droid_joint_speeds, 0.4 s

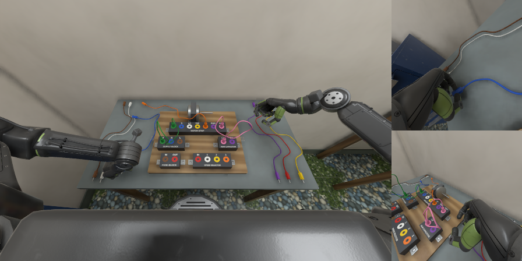R joints 32 71 -35 103 110 -56 0, 434 -260 151, -25 54 -81, 91 42 0, 12, tips 17 28 107, 17 66 108, 7 43 74, -10 40 66, -21 39 59. L joints 79 54 -122 133 54 -103 173, 268 307 13, -6 0 -100, -8 -100 0, 0, tips 18 -36 105, 19 -57 107, 6 -45 63, -10 -43 56, -22 -42 51. Torso joints 427. Base. Head 0 56. Camera 93 -1 584, 56 0 -83, 0 -100 0

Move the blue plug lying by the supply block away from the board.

[0.00, 0.00, 0.00, 0.00, 0.00, 0.00, 0.00, 0.88, 0.000, 0.000, 0.000, 0.000, 0.000, 0.000, 0.000, 0.000, 0.000, 0.000, 0.000, 0.000, 0.000, 0.000, 0.000, -0.03, -0.02, -0.01, -0.03, -0.03, 0.02, 0.01, 1.00, 0.000, 0.000, 0.000, 0.000, 0.000, 0.000, 0.000, 0.000, 0.000, 0.000, 0.000, 0.000, 0.000, 0.000, 0.000, 0.000, 0.000, 0.000, 0.000, 0.00, 0.00]
